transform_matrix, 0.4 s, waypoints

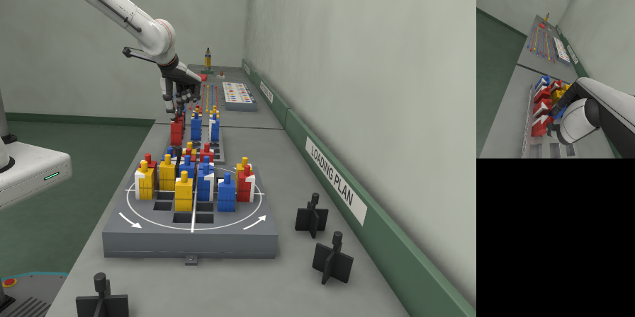R 345 493 145, -2 7 -100, 1 100 7, 10, tips 22 44 177, 22 87 179, 9 62 105, -14 57 94, -31 56 85. Camera 907 -492 443, -29 88 -37, 94 34 7
matrix: -1.000 0.011 -0.016 0.345 0.010 0.998 0.069 0.493 0.016 0.068 -0.998 0.145; gripper: 0.010; thumb: 0.022 0.044 0.177; index: 0.022 0.087 0.179; middle: 0.009 0.062 0.105; ring: -0.014 0.057 0.094; little: -0.031 0.056 0.085

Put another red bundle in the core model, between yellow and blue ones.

matrix: -1.000 0.010 -0.014 0.346 0.009 0.998 0.069 0.493 0.015 0.069 -0.998 0.137; gripper: 0.000; thumb: 0.022 0.050 0.177; index: 0.024 0.077 0.179; ring: -0.014 0.058 0.093; little: -0.030 0.056 0.084
